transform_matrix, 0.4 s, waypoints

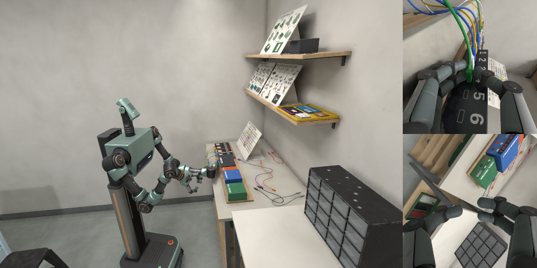R 540 -117 1056, 53 47 -70, 22 73 65, 21, tips 0 -19 130, 12 19 131, -12 19 131. L 531 489 868, 1 98 -19, 8 19 98, 10, tips 0 14 145, 12 -13 146, -12 -12 146. Base. Camera 875 -1149 1800, -26 90 -35, 97 24 -8
right matrix: -0.817 0.221 0.533 0.540 0.502 0.727 0.468 -0.117 -0.284 0.650 -0.705 1.056; gripper: 0.021; thumb: 0.000 -0.019 0.130; index: 0.012 0.019 0.131; middle: -0.012 0.019 0.131
left matrix: -0.997 0.076 0.015 0.531 0.029 0.191 0.981 0.489 0.072 0.979 -0.192 0.868; gripper: 0.010; thumb: 0.000 0.014 0.145; index: 0.012 -0.013 0.146; middle: -0.012 -0.012 0.146
base: 0.000 0.000 0.000

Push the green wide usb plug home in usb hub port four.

right thumb: 0.000 -0.020 0.130
left matrix: -0.997 0.063 0.039 0.530 0.051 0.200 0.979 0.488 0.054 0.978 -0.202 0.867; gripper: 0.017; thumb: 0.000 0.017 0.145; index: 0.012 -0.016 0.147; middle: -0.012 -0.018 0.146
